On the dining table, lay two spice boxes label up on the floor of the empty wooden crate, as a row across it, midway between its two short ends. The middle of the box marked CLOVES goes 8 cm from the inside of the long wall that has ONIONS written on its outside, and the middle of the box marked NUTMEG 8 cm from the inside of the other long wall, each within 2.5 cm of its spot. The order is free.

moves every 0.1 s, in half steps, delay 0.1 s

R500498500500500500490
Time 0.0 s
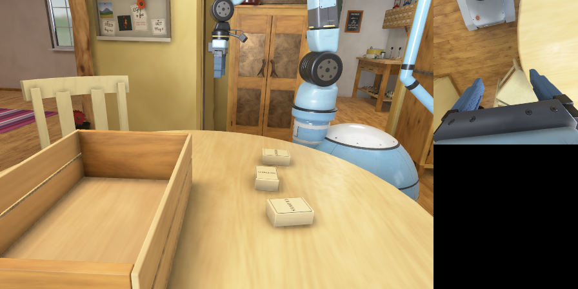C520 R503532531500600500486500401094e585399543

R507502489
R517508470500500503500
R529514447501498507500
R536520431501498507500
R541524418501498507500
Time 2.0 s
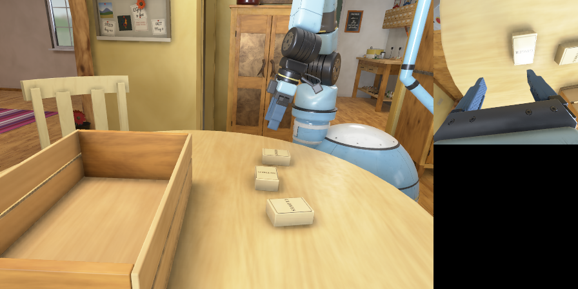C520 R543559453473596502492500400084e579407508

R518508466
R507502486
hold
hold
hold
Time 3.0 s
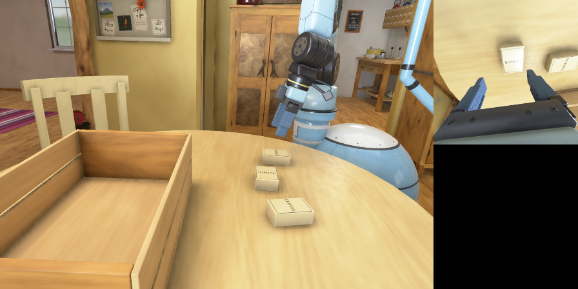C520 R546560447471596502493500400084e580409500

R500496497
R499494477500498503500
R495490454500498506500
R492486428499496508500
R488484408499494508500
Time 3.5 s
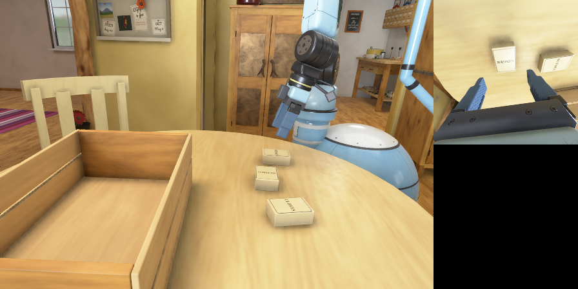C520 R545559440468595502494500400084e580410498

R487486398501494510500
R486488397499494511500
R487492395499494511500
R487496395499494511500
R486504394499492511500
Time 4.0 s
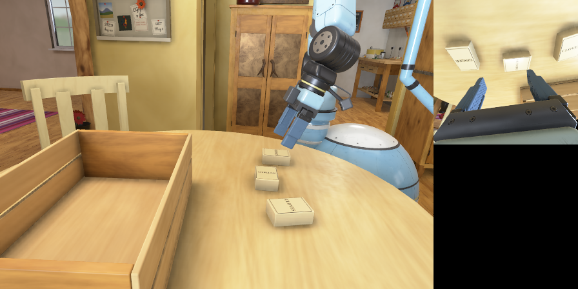C520 R541557412459591500500500400084e579417484

R485508395499492511500
R487516398499494511500
R489524400499494511500
R488534403499492511500
R489540413499492511500
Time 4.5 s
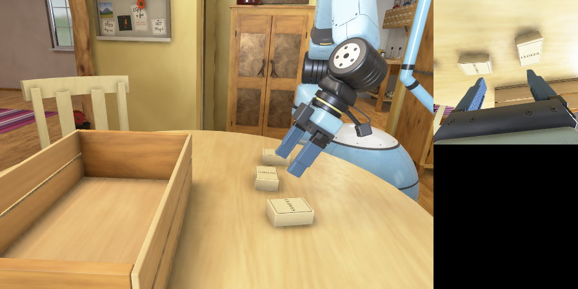C520 R538561384451587497506500400084e579431466

R492538431499494508500
R494532450498496507500
R496516474
hold
hold
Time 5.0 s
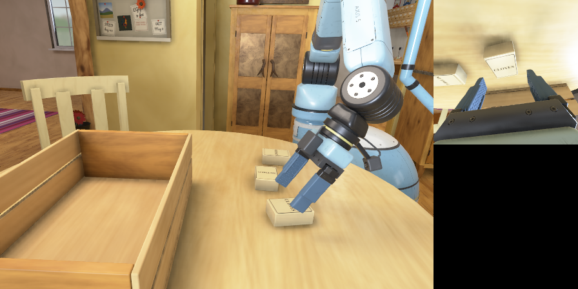C520 R536569370446584495509500400084e580444453

hold
R501516502500496500500e492508496
R503534503500494500500
R501542502500496500500
R503534500
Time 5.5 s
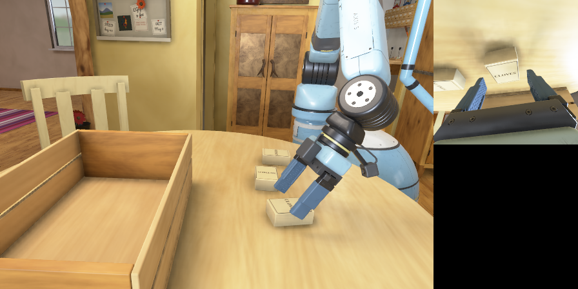C520 R536575370446584493512500401084e580445452

R500522500500498500500
hold
hold
R501496502500500500467
hold
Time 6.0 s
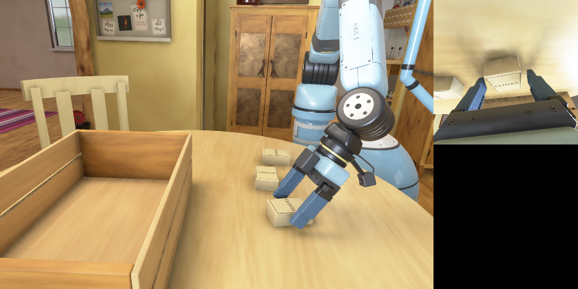C520 R536579370446584493513500401084e580448449

hold
hold
hold
hold
hold
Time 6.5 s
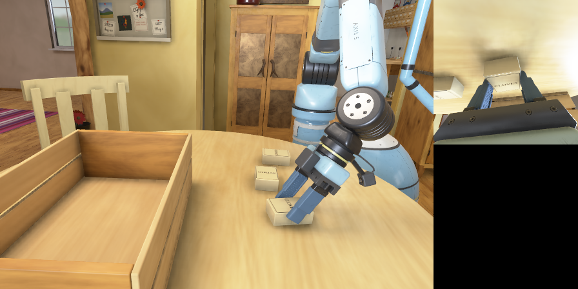C520 R536579371446584493513500401054e580448449

hold
hold
hold
R500474497500492500500
R496446495500484500500
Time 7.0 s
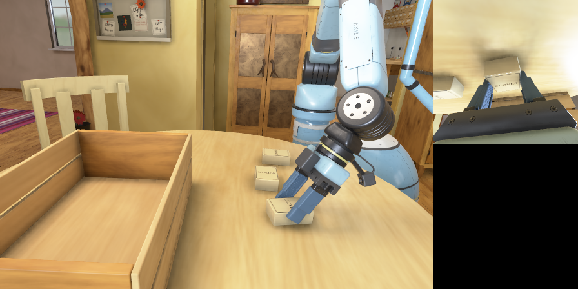C520 R536578371446584493514500401054e580448449

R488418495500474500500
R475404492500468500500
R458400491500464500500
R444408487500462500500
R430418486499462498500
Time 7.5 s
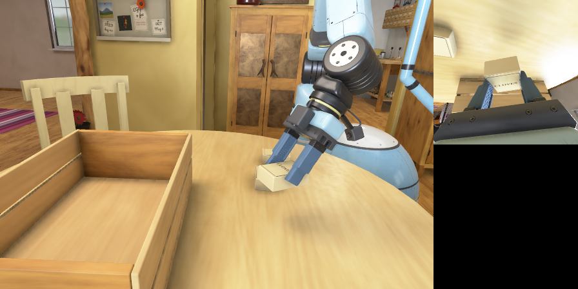C520 R529556368450584478541500409054e575435462

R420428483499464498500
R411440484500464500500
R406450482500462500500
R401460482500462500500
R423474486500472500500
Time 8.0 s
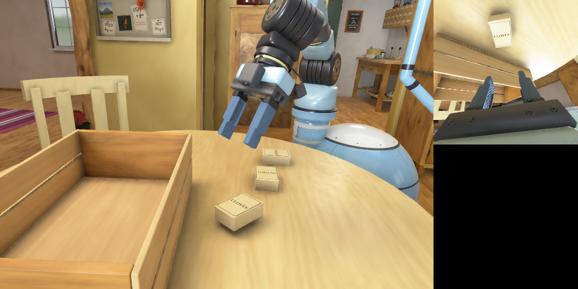C520 R506539364461584462570500428051e556431477

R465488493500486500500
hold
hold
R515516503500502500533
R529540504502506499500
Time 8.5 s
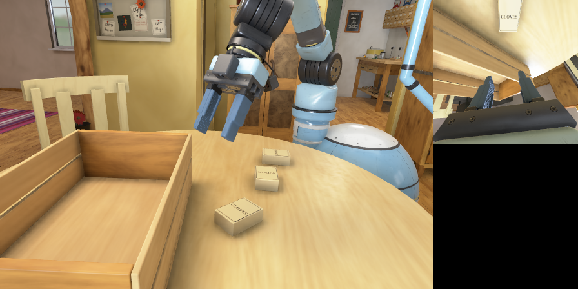C520 R499537362465584459576500435051e546435481

R541566505503508497500
R543584508503510497500
R542592506503512497500
R536592506503512497500
R525580505503510497500
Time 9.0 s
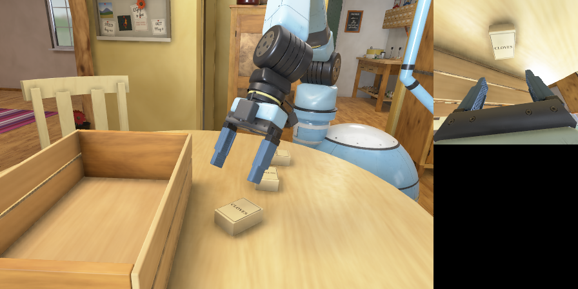C520 R509558364464586464570500429083e553438471

R517558504502508499500
R508530504
hold
R500498500
hold
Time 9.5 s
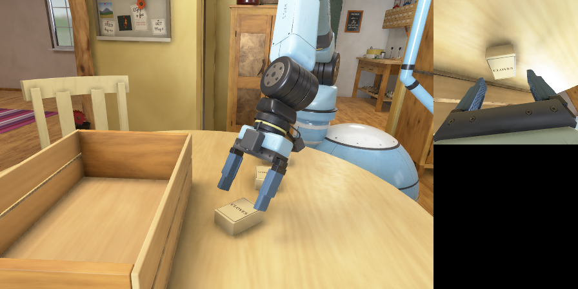C520 R512569365463587467567500425084e557443463

hold
hold
R497516503500506500500e499512490
R494534502500512500500e505522478
R494544502
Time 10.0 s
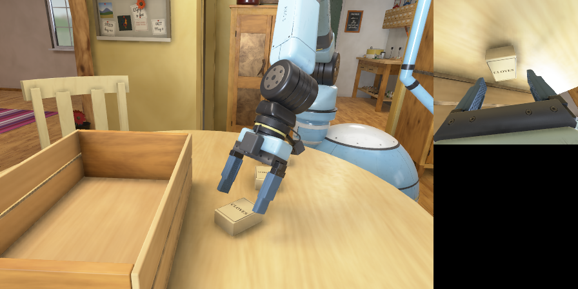C520 R512572365462587468564500423084e557444462

R498536501500504500500
R500522500
hold
hold
R501498502500500500467
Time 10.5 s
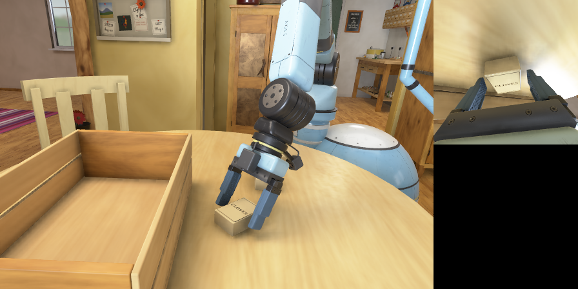C520 R511579365461587469562500421084e558449457

hold
hold
hold
hold
hold
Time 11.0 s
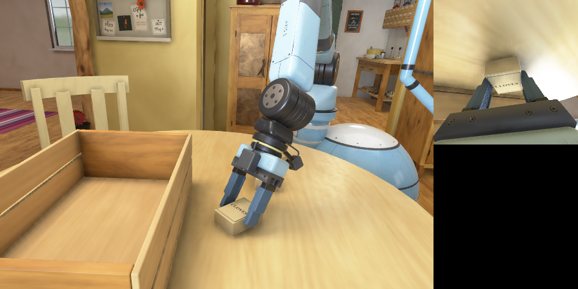C520 R511579365461587469562500421055e558448457

hold
hold
R502474499500496500500
R500448497500488500500
R497422497500482500500
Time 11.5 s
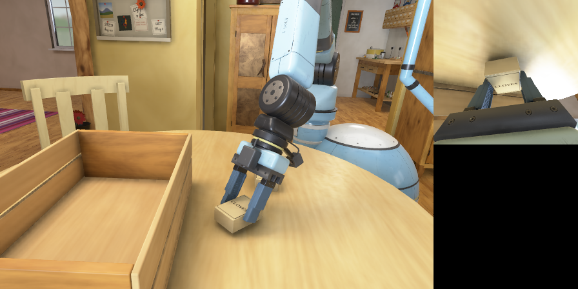C520 R511575365462587468564500423054e558448458

R495408497500478500500
R492396496500476500500
R483396496500474500500
R471398493500474500500
R458404491500474500500
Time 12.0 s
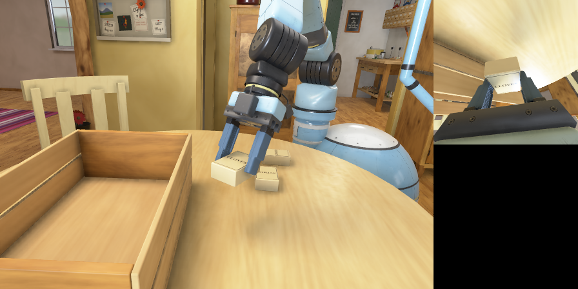C520 R508550364469587461579500439054e548437475

R440422488500474500500e423518555
R423442486499474498500
R409472485499474498500
R405494484500474500500
R401510485500474500500
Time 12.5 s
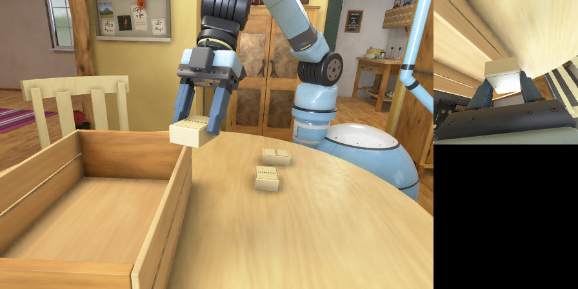C520 R489535360480587455591500459054e528444488

R401510485498474501500
R402510483498474501500
R404508482498474501500
R402508483498474501500
R405504484498476501500
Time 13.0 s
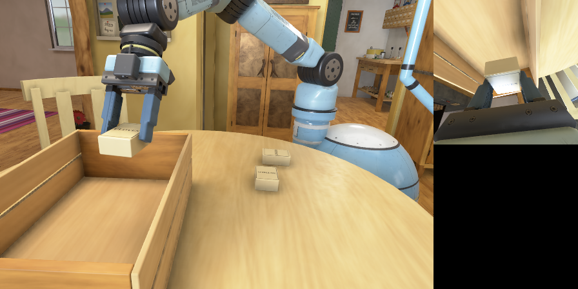C520 R461538356492587451598500483054e510468487

R423502486500480500500
R443500491500484500500
R469498495
hold
R499494498500500503500
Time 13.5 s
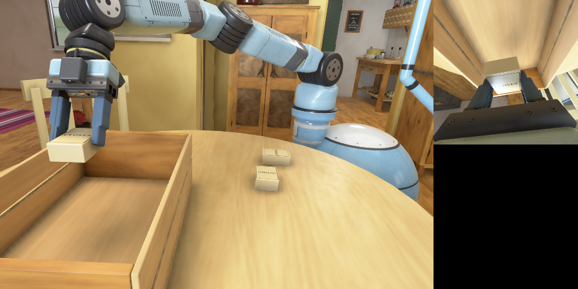C520 R446540354499587450600499497054e508490475

hold
hold
R493518498
R485546497
R479576497500502500500
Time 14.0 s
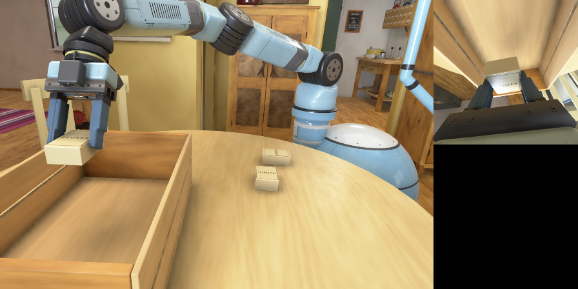C520 R444542353498587450600500497054e508491474

R479590497
R483602496
R486602496
R490586498
R494564500
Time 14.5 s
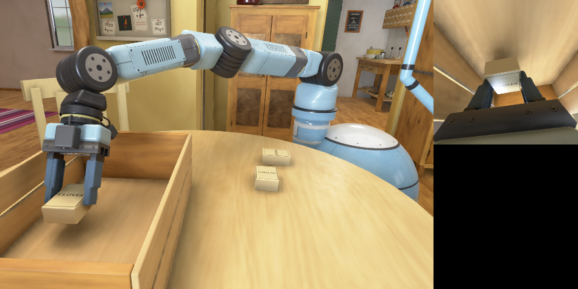C520 R439569352498587450600500496054e508507470

R497536500e496530501
R500518500500502500515
hold
R502500499500500500500
hold
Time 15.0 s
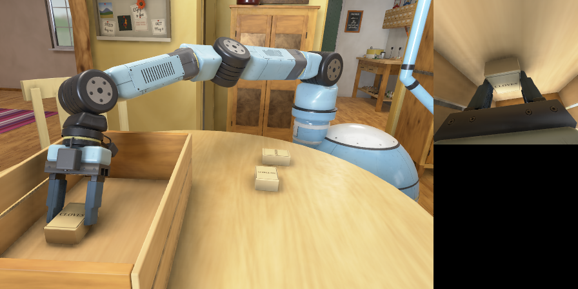C520 R438576352498587450600500495054e507514469

hold
hold
hold
hold
hold
hold
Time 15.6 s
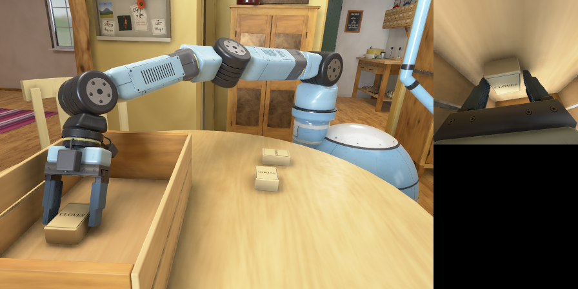C520 R438576352498587450600500496069e507515469

R501474502
R505448503503500500500
R513420510
R524408513504502499500
R539404525504502499500
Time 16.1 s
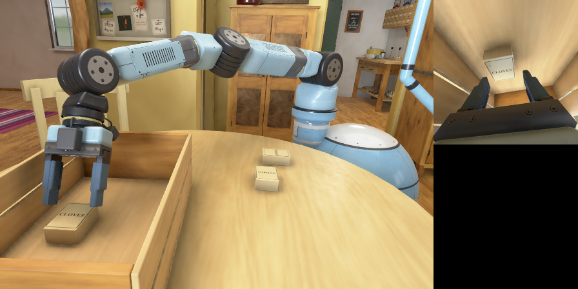C520 R440564354498587451600500495069e507507471

R559412529506502500500
R567424543506502500500
R580440545504500499515e495398572
R584454550504500499500e503406571
R589462550504502499500e512408563
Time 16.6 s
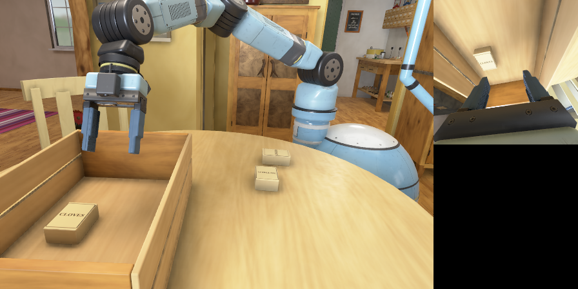C520 R457545364497589455600500494069e504478488

R594468552506502498500
R594474552506500498500
R594476552504500499500
R594480552504502499500
R595490553506502498500
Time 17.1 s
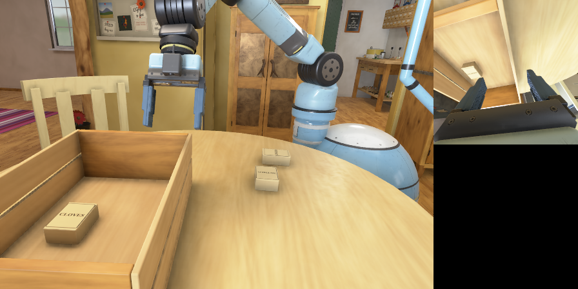C520 R482538378496591459600500492084e510454503

R595500553506500498500
R594514552504500499500e535450526
R591528549504502499500e534458516
R584544547507502499500e532466504
R581552544e532472494
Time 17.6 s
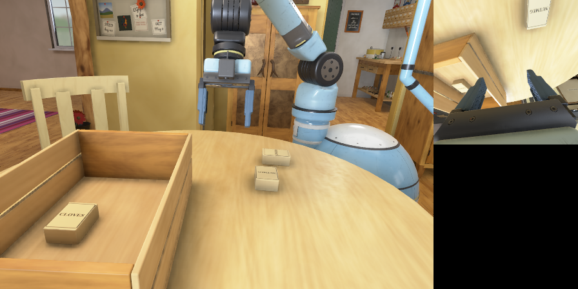C520 R507542392496593463600500490084e521437511

R572564541504500499500
R569572538506502498500
R564576535507502499500
R560572533
R547560528503500500500
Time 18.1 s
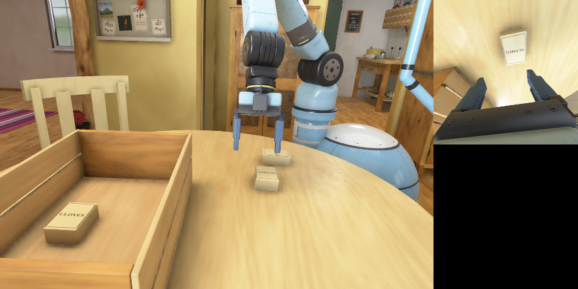C520 R526562403496595468599500489084e530432506

R535544520503500500500
R519522510
R507504502502500499500
R501498502
hold
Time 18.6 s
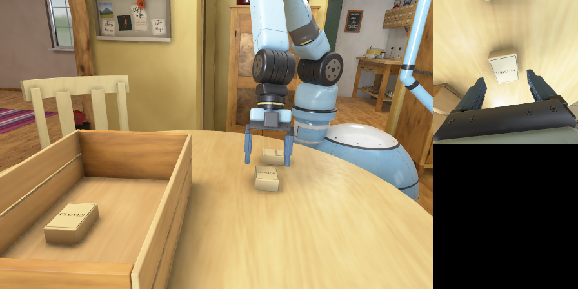C520 R532570406497595469599500489084e534432499

R500500500
R502516499
R503534497
R505540496
R502538499
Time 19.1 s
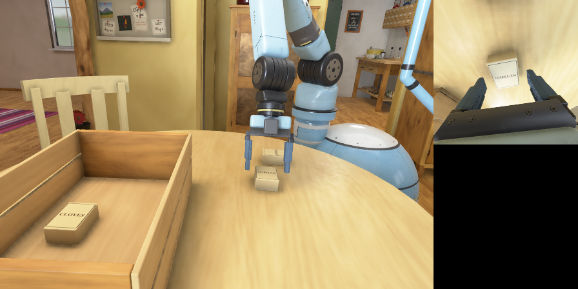C520 R532575406497595469599500489084e534433496

R502522499
R500506500
hold
R501498502500500500467
hold
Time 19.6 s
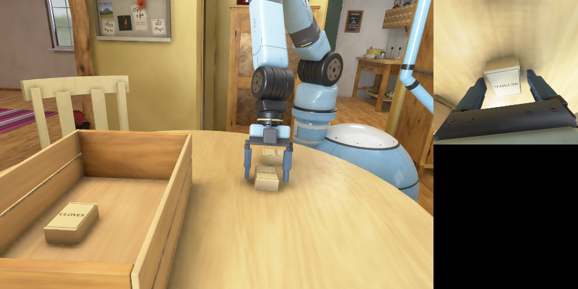C520 R532579406497595469599500489084e534436492

hold
R500496500
hold
hold
hold
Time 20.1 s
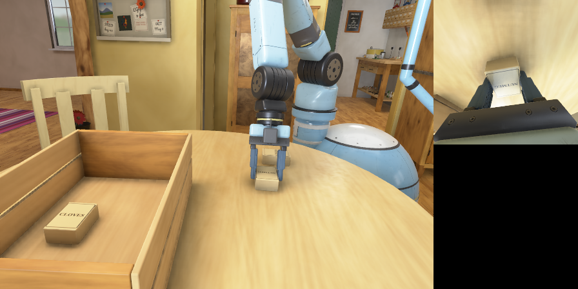C520 R532579406497595469599500489054e534435492

hold
R497476497
R491454492
R476434481e476494546
R461424470500498500500e469502547
R451422463e465508540
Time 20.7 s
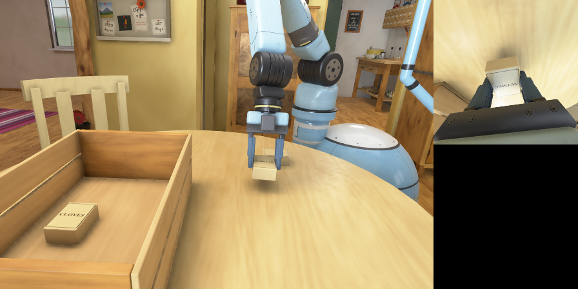C520 R528569403497595469599500489054e532434498

R445426457500498500500
R439432452500496500500
R436436449
R433440449
R434444446498498501500
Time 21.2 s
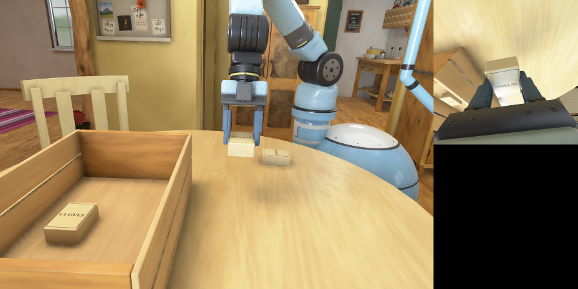C520 R512550391498595469600500491054e523438504

R431448446
R429454444500498500500
R427460441500498500500
R423468440498498501500
R423476440498498501500e476564453
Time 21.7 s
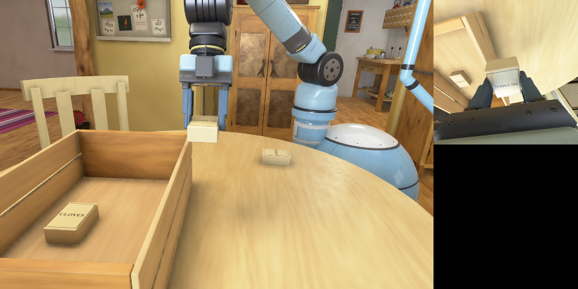C520 R493538375499595469600499493054e517448498

R421488438
R420500439500498500500
R427508441
R439514452498498501500
R456514464
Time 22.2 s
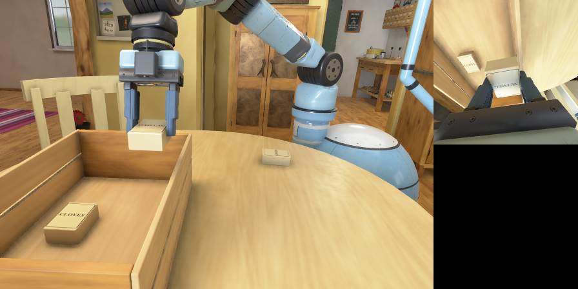C520 R472538359500595469600499496054e513469482

R476508481
R494502492500500503500
hold
hold
R495520497
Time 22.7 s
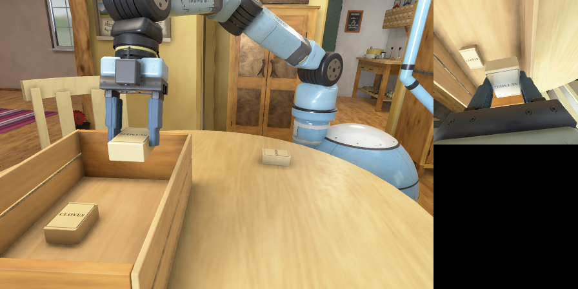C520 R467540356499595469600500496054e514477475

R488546492
R485576489
R487592490
R489604491e486564486
R492600494
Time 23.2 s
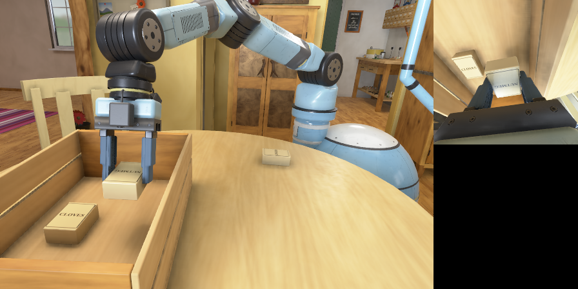C520 R464558354499595469600500496054e512486472

R493584495
R497564497
R499538498
R500516500
hold
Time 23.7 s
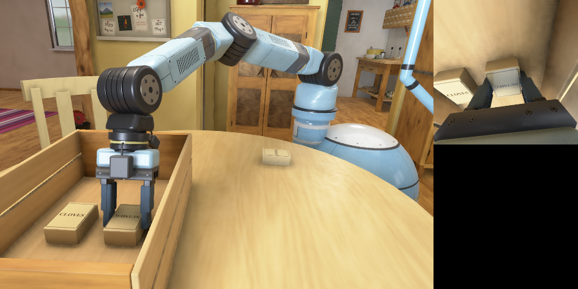C520 R462576353499595469600500496054e510498469

hold
R500498500
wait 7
R502498499500500500515
hold
hold
hold
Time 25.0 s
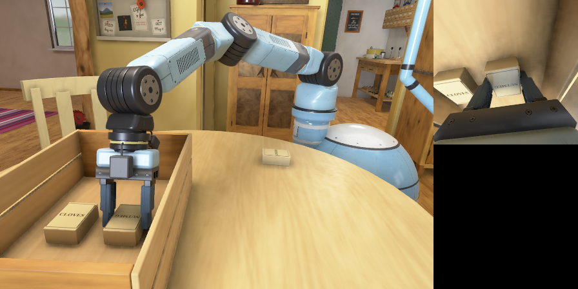C520 R462577353499595469600500496061e510498469

R501496502
hold
R500492500
R502476499
R502454499
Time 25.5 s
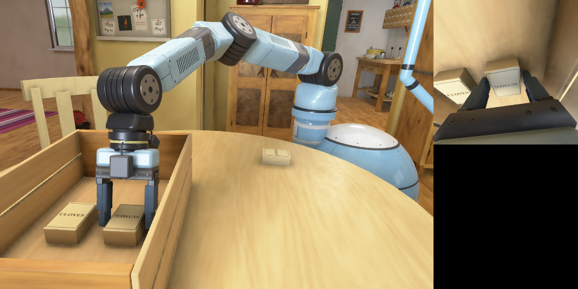C520 R462576353499595469600500496069e510498469

R501428502
R502414506
R505402512
R507402518500500500525
R509402529
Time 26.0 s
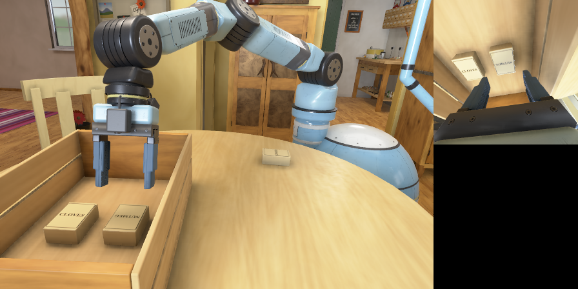C520 R463555354499595469600500496069e512488471

R514410538e495434546
R516416547
R517426545
R515440540
R510460528
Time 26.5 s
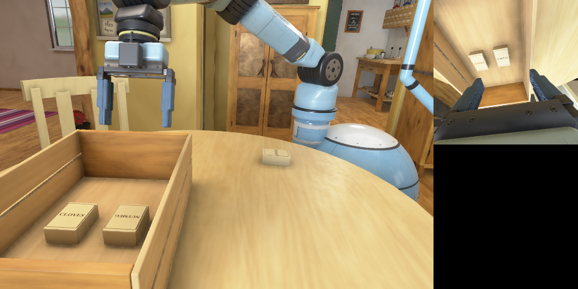C520 R466533365498595469600500496094e512469484

R504478515
hold
R503498500
hold
hold
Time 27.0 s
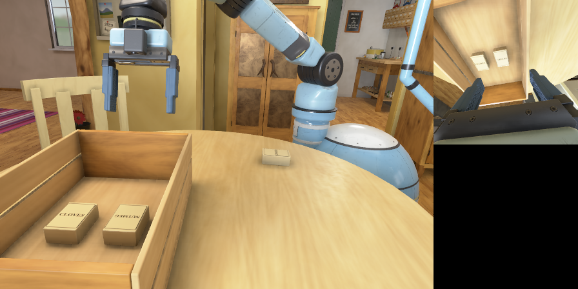C520 R467529368499595469600500496094e512464488

hold
hold
hold
hold
hold
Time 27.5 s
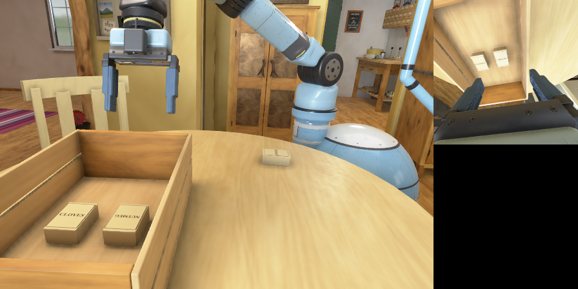C520 R467529368499595469600500496094e512464488

done
